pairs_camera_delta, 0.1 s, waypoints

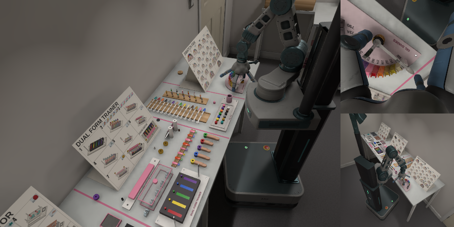R 443 -199 1469, 10 73 68, -58 60 -56, 141, tips 0 -80 157, 124 0 139, 0 80 158, -124 0 138. Base. Camera 1721, -10 -73 -68

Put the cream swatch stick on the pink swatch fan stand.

position x=-1 y=-7 z=-6 grip=+1 thumb thumb_x=+0 thumb_y=+0 thumb_z=+0 index index_x=+0 index_y=+0 index_z=-1 middle middle_x=+0 middle_y=+0 middle_z=+0 ring ring_x=+0 ring_y=+0 ring_z=+0 | base forward=+0 left=+0 turn_left=+0.0
